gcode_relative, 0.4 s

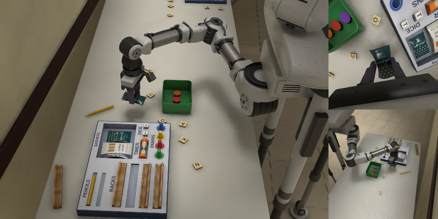R 677 -130 94, 0 -1 -100, 33 94 -1, 41. Base. Camera 532 954 1056, 2 -73 -69, -100 -3 1

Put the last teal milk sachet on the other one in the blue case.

G91 G1 X31.3 Y83.1 Z-8.3 A0.0 B0.2 C13.4 S44.1
